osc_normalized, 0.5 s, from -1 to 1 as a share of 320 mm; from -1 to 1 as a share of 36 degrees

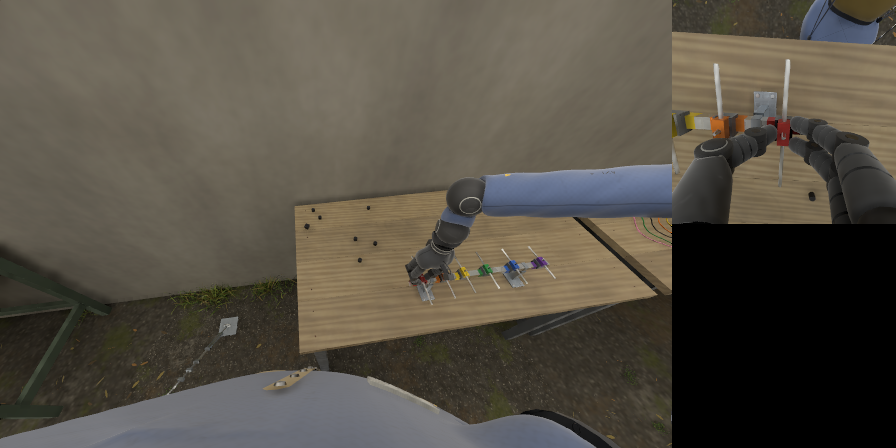R 532 -231 122, 0 0 -100, -29 96 0, 15, tips 0 -20 176, 15 17 178, -15 17 178. Base. Camera 133 5 834, 63 10 -77, 16 -99 0

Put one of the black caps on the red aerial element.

[0.002, 0.005, 0.036, 0.000, 0.000, 0.000, 0.67, 0.000, -0.013, 0.000, 0.000, 0.016, 0.000, 0.000, 0.016, 0.000, 0.000, 0.000, 0.000]
